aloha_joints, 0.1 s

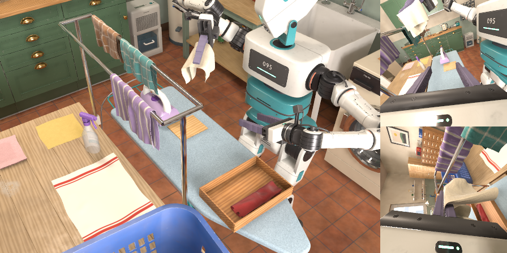R joints 135 46 -90 116 -98 54 145, 497 -38 1379, 78 52 -35, -30 -18 -94, 2. L joints 86 75 -76 104 -23 67 99, 410 159 1194, -3 -95 -31, -98 9 -17, 79. Torso joints 399. Base. Camera 1276 843 2102, -49 -58 -66, -76 65 -1
[1.502, 1.302, -1.330, 1.824, -0.397, 1.171, 1.726, 0.62, 2.353, 0.797, -1.567, 2.029, -1.708, 0.939, 2.530, 0.02, 0.399, 0.000, 0.000, 0.000]

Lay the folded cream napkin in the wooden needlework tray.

[1.502, 1.302, -1.331, 1.824, -0.397, 1.171, 1.726, 0.62, 2.276, 0.902, -1.545, 2.110, -1.722, 0.798, 2.442, 0.03, 0.399, 0.000, 0.000, 0.000]
